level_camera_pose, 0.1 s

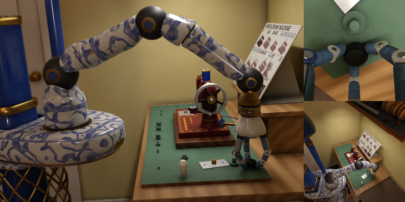R 266 452 1023, 0 100 1, 88 0 48, 32, tips 0 -23 146, 22 13 146, -21 12 147. Base. Camera 482, -2 23 97, 100 7 0
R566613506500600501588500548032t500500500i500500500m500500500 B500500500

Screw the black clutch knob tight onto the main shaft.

R565608510500599515588493546018t500511495i486492493m516491493
